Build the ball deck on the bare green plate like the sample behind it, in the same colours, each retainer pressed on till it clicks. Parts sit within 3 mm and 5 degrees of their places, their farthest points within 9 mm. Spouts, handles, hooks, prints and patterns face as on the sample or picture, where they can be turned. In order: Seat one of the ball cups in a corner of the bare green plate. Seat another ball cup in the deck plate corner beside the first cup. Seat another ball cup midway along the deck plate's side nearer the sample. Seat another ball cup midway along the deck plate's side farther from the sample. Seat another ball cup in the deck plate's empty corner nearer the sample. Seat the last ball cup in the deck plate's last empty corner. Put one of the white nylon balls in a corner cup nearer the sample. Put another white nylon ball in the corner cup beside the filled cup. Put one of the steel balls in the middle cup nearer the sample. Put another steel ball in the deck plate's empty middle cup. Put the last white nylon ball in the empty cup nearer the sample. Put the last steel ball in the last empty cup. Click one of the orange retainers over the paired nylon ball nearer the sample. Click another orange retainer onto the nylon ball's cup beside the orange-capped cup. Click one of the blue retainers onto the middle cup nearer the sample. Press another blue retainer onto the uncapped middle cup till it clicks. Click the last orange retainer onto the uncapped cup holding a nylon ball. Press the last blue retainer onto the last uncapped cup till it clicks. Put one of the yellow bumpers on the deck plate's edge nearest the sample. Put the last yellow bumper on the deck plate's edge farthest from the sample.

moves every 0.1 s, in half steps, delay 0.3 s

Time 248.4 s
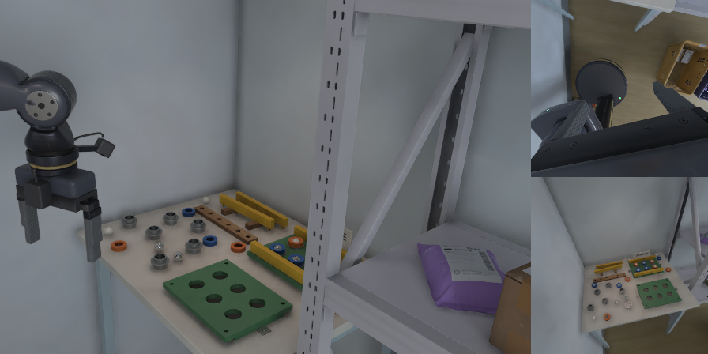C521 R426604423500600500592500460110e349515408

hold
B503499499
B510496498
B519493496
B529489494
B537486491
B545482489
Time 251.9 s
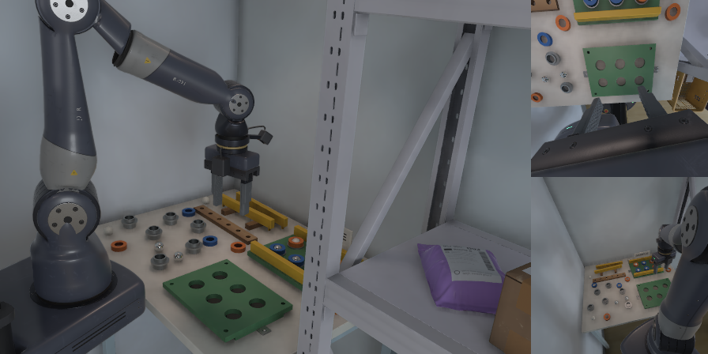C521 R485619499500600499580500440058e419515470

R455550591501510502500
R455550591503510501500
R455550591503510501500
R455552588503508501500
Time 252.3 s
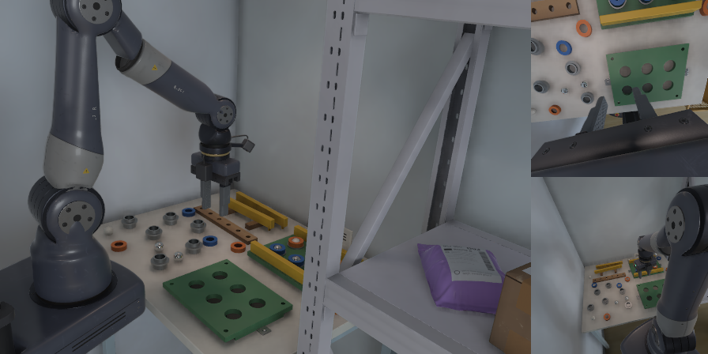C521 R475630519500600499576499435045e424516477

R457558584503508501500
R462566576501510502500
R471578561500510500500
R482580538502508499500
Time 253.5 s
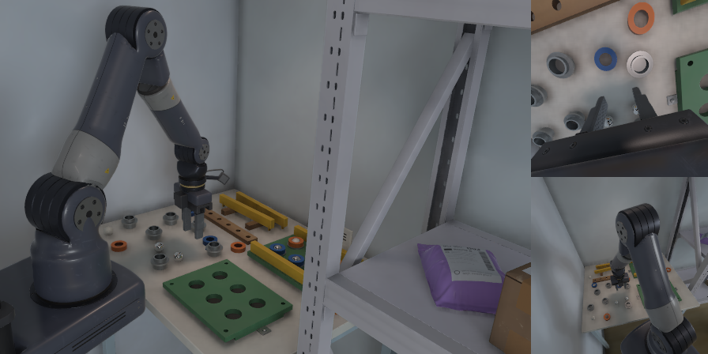C521 R459661549500600500565500424045e437530511

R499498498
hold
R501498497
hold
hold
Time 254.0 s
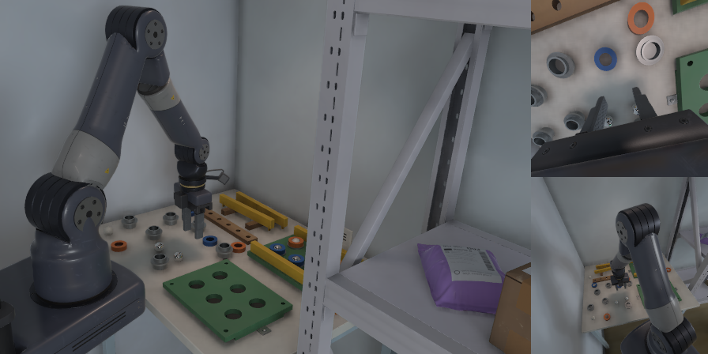C521 R459661549500600500565500424045e437530511

hold
R532490493
R563484487
R584492482
R587502483
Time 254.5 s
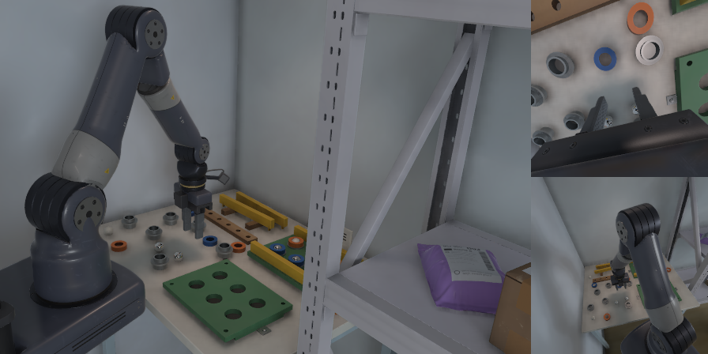C521 R460661549500600500565500424045e437530511

R564508488
R532510493
R511506498
hold
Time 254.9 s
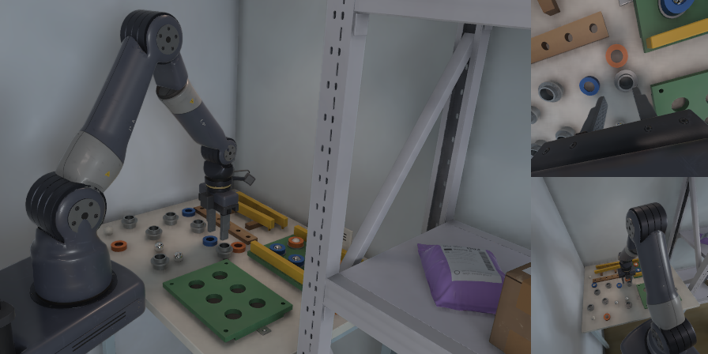C521 R478660546500600501565501424045e445532508

hold
hold
hold
R499518496
R500536493
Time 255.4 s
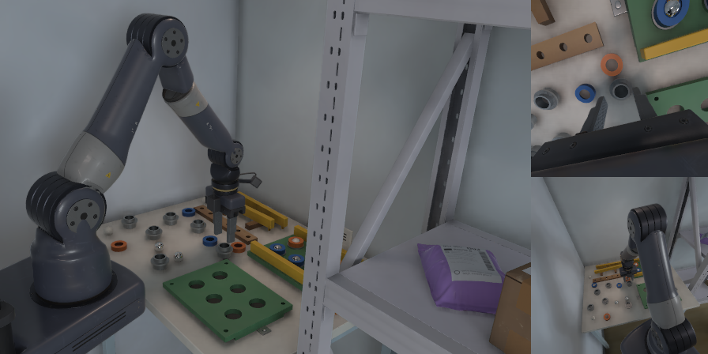C521 R480661546500600500565500424045e448533509

R501536494
R501522497
R500512500
hold
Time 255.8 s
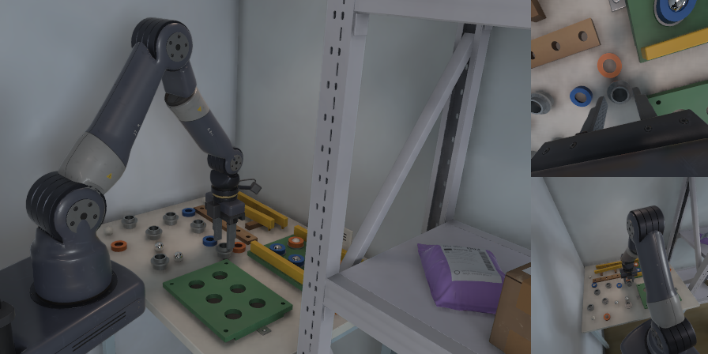C521 R480666545500600500565500424045e450535510

hold
R499498498
R499498498500500500460
R499498498500500500460
R499498498500500500460
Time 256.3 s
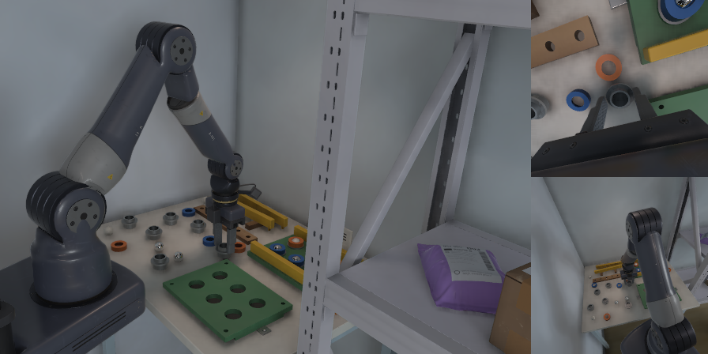C521 R480669545500600500565500424045e451537512

R499500498500500500465
hold
hold
R501496497
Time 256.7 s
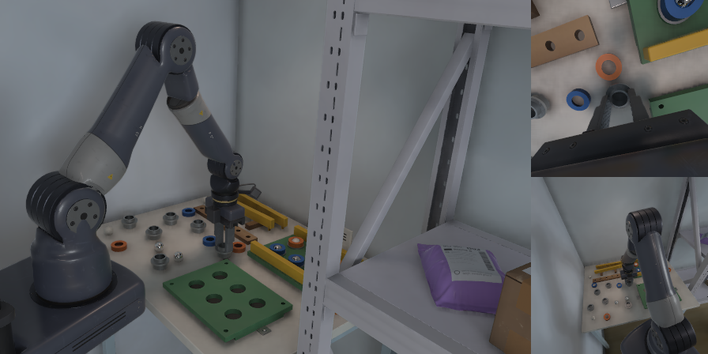C521 R480668545500600500565500424031e451537512

R502474492
R507452481
R517444457
R526450432
R531466414
R534484407
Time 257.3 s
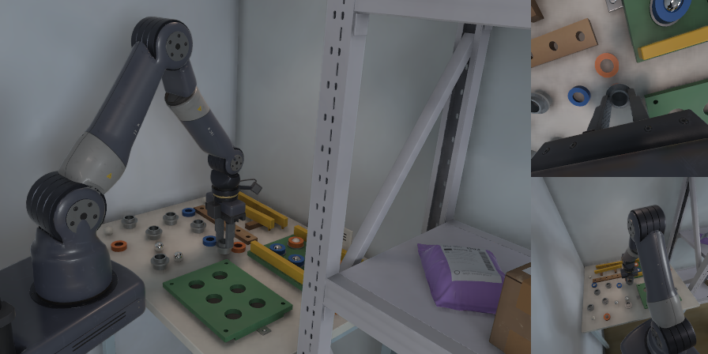C521 R480665544500600500565500424031e449534508

R535494405
R536498406
R535500405
R535500405
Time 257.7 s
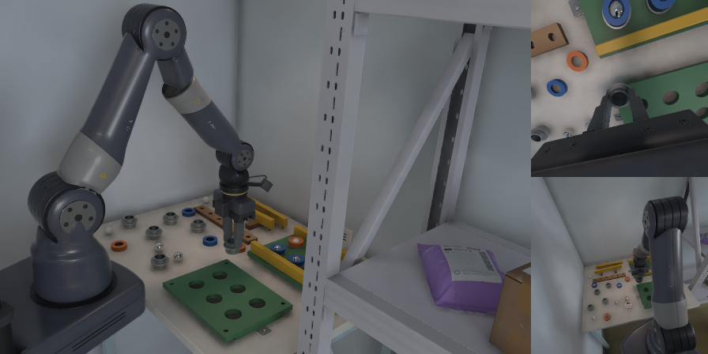C521 R487656526500600501565501424031e449528496

R534502407
R534506407
R530514420497500499500
R526522434
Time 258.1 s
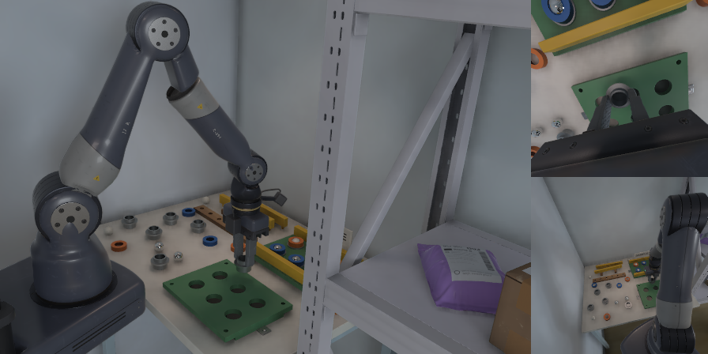C521 R494656508500600501565501424031e453527486

R515522461
R506514487
R501506497
R500502500
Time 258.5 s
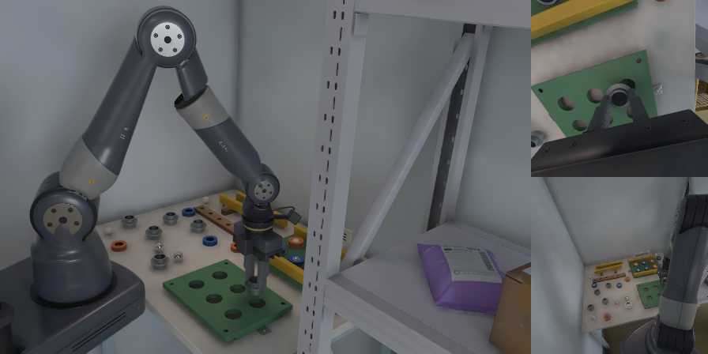C521 R501658489500600500565500424031e458529478

hold
R498498501
hold
hold
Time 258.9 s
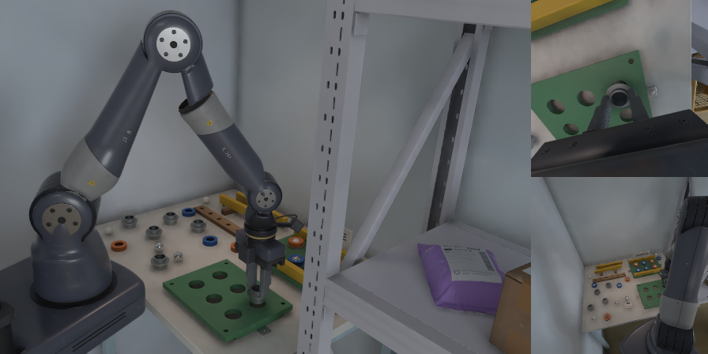C521 R502661486500600500565500424031e461530477

hold
R498498501
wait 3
R499504498
R499510498
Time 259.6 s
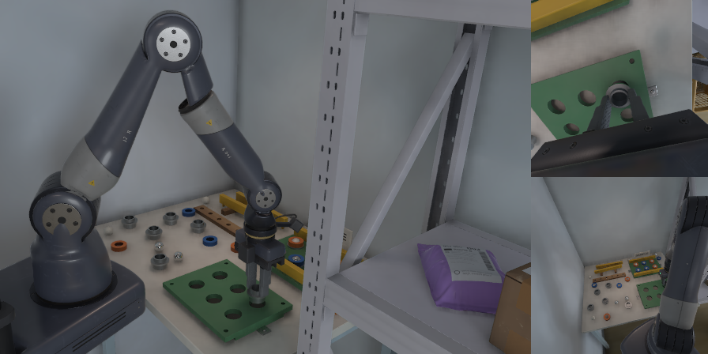C521 R502661486500600500565500424031e460530477

R499512498
R500510500
R500512500
R500514500
R500516500
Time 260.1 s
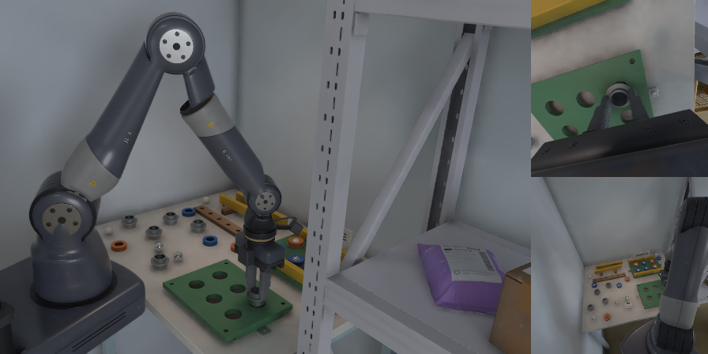C521 R502663486500600500565500424031e462531478

R500514500
R499508498
hold
hold
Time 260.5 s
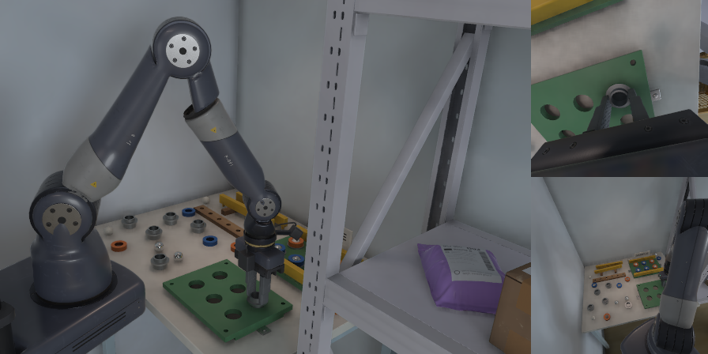C521 R502666486500600500565500424031e465533478

hold
R498500501500500500515
hold
hold
R499500498
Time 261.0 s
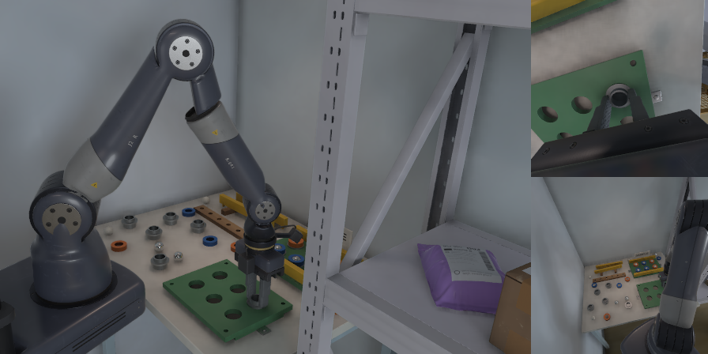C521 R502667486500600500565500424031e465533478

R497482499
R497452502
R475442517
R440460540
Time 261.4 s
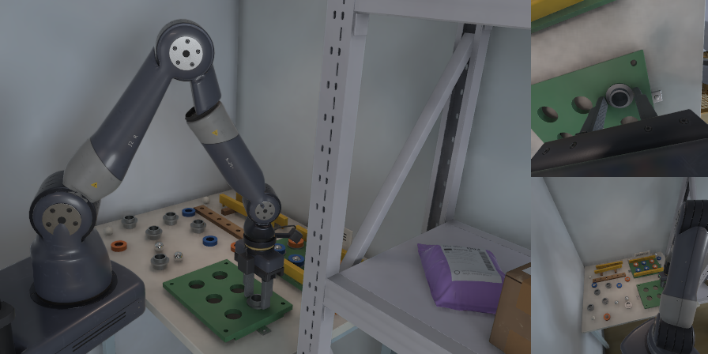C521 R502667486500600500565500424046e465533478

R415480557
R407492562
R407498562
R406500565
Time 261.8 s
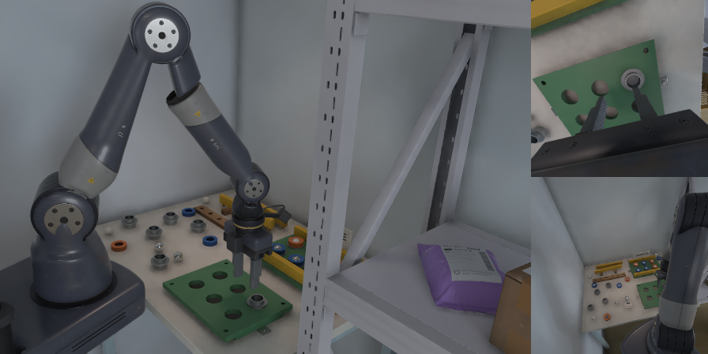C521 R496658490500600500565500424046e455527479

R406500565
R405500563
R404502565
R406502565
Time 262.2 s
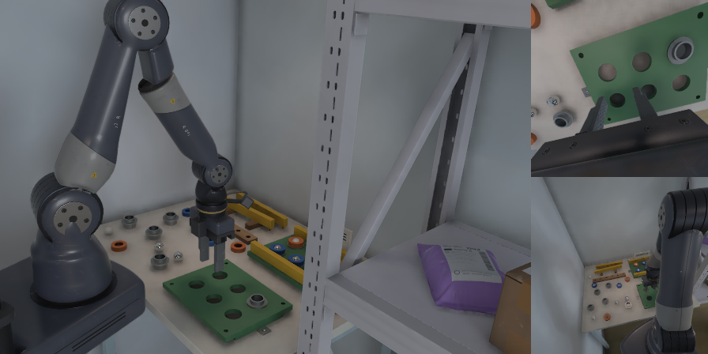C521 R473657506500600499565499424046e443523486

R410506563
R414512558
R434516545
R463518527
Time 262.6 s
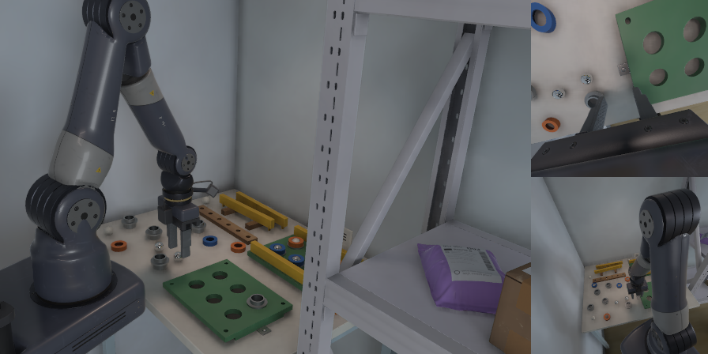C521 R452657520501600499565499424046e433521493

R488514511
R497506502
hold
hold
